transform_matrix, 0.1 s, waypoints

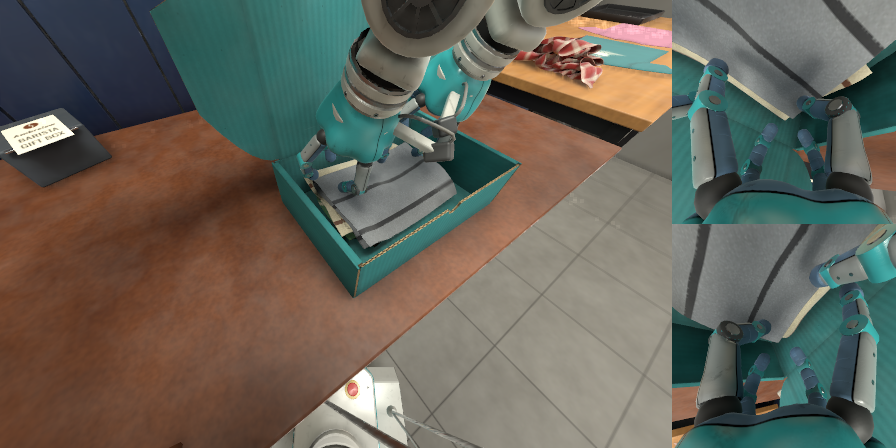R 491 -121 89, 35 25 -90, 84 35 42, 34, tips 0 -28 123, 76 0 122, 0 19 123, -33 0 124. L 408 -1 88, 34 25 -91, -84 -36 -41, 34, tips 0 28 123, 76 0 122, 0 -20 123, -33 0 124. Base. Head 0 52. Camera 152 0 287, 62 0 -79, 0 -100 0
right matrix: -0.419 0.837 0.352 0.491 0.904 0.349 0.246 -0.121 0.083 0.421 -0.903 0.089; gripper: 0.034; thumb: 0.000 -0.028 0.123; index: 0.076 0.000 0.122; middle: 0.000 0.019 0.123; ring: -0.033 0.000 0.124
left matrix: 0.428 -0.836 0.342 0.408 -0.900 -0.360 0.245 -0.001 -0.082 -0.413 -0.907 0.088; gripper: 0.034; thumb: 0.000 0.028 0.123; index: 0.076 0.000 0.122; middle: 0.000 -0.020 0.123; ring: -0.033 0.000 0.124
base: 0.000 0.000 0.000
head: 0.001 0.906

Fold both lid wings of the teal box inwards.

right matrix: -0.423 0.837 0.347 0.491 0.902 0.353 0.248 -0.121 0.085 0.418 -0.905 0.114; thumb: 0.000 -0.028 0.124; index: 0.075 0.000 0.122; middle: 0.000 0.020 0.123
left matrix: 0.429 -0.836 0.342 0.408 -0.900 -0.361 0.246 -0.001 -0.082 -0.413 -0.907 0.113; gripper: 0.033; index: 0.075 0.000 0.122; ring: -0.034 0.000 0.124
head: 0.001 0.892
